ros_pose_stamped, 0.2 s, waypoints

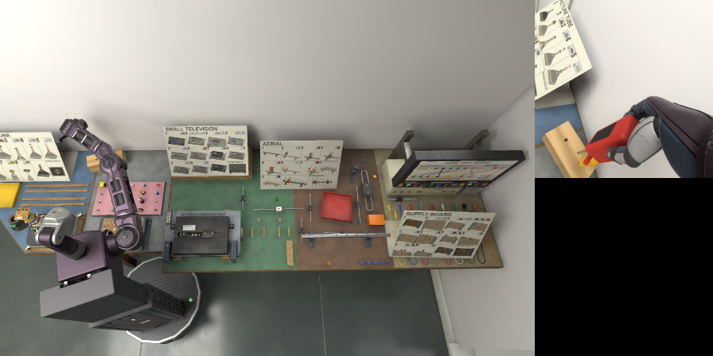R 694 0 1090, 3 -6 -100, 98 22 1, 36, tips 13 14 105, 16 62 105, 3 63 105, -11 63 102, -24 59 92. Base. Camera -439 -537 2472, 41 -15 -90, -32 -95 1
pose: {position: {x: 0.6944, y: -0.0001, z: 1.0902}, orientation: {x: 0.624, y: 0.780, z: -0.016, w: 0.029}}
gripper: {position: 0.0360}
thumb: {thumb_x: 0.0133, thumb_y: 0.0141, thumb_z: 0.1046}
index: {index_x: 0.0163, index_y: 0.0625, index_z: 0.1051}
middle: {middle_x: 0.0031, middle_y: 0.0628, middle_z: 0.1049}
ring: {ring_x: -0.0108, ring_y: 0.0629, ring_z: 0.1019}
little: {little_x: -0.0236, little_y: 0.0588, little_z: 0.0917}
base: {forward: 0.0000, left: 0.0000, turn_left: 0.000}

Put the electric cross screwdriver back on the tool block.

pose: {position: {x: 0.6937, y: -0.0007, z: 1.0914}, orientation: {x: 0.624, y: 0.780, z: -0.015, w: 0.029}}
gripper: {position: 0.0206}
thumb: {thumb_x: 0.0152, thumb_y: 0.0501, thumb_z: 0.0915}
index: {index_x: 0.0165, index_y: 0.0441, index_z: 0.1001}
middle: {middle_x: 0.0039, middle_y: 0.0525, middle_z: 0.1020}
ring: {ring_x: -0.0104, ring_y: 0.0582, ring_z: 0.1011}
little: {little_x: -0.0235, little_y: 0.0586, little_z: 0.0916}
base: {forward: 0.0166, left: 0.0156, turn_left: 0.014}
